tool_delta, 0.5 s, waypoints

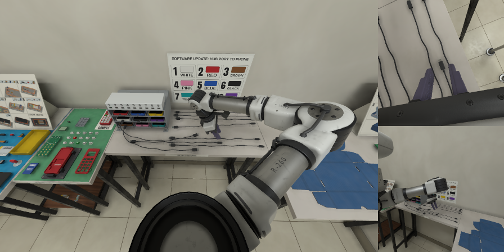R 144 538 421, 48 88 -7, -17 1 -99, 30. Base. Head 0 49. Camera 618, 0 75 66, 100 0 0

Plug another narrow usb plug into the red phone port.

R505497525500500501500 B500500500 E499500
